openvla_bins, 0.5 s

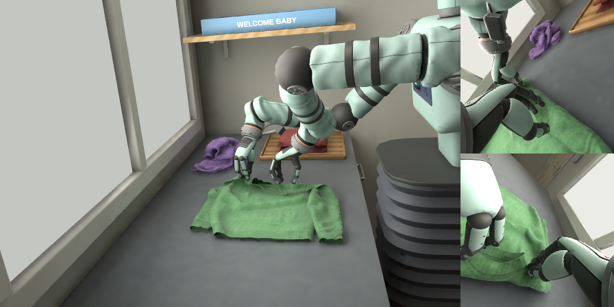R 48 68 1222, 9 95 31, -66 29 -70, 0, tips 13 34 105, 18 39 104, 3 41 106. L 163 74 1184, 9 94 32, 89 7 -45, 27, tips 9 -19 104, 22 -60 107, 2 -58 105. Base. Camera 1290, -9 -94 -32

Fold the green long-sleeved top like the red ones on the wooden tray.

128 128 128 128 128 128 0 128 128 128 128 128 128 128 128 128 130 137 128 128 128 128 100 130 128 129 126 129 128 128 128 128 128 128 128
